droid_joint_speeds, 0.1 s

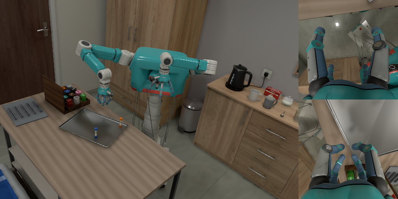R joints 92 85 -92 120 -80 75 -42, 394 -341 137, 0 0 -100, 6 -100 0, 29, tips 0 -21 123, 21 0 123, 0 21 123, -21 0 123. L joints 113 35 -73 86 -66 97 -12, 418 31 308, 0 0 -100, 0 -100 0, 126, tips 0 73 123, 73 0 123, 0 -73 123, -73 0 123. Torso joints 423. Base. Camera 1819 7 1071, -86 -3 -51, -10 99 12

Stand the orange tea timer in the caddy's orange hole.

[0.23, -0.71, -0.10, -0.33, 0.06, -0.08, 0.46, 0.77, 0.000, 0.000, 0.000, 0.000, 0.000, 0.000, 0.000, 0.000, 0.000, 0.000, 0.000, 0.000, 0.00, 0.01, 0.00, 0.01, 0.00, 0.00, 0.00, 0.00, 0.000, 0.000, 0.000, 0.000, 0.000, 0.000, 0.000, 0.000, 0.000, 0.000, 0.000, 0.000, 0.001, 0.000, 0.000, 0.00]
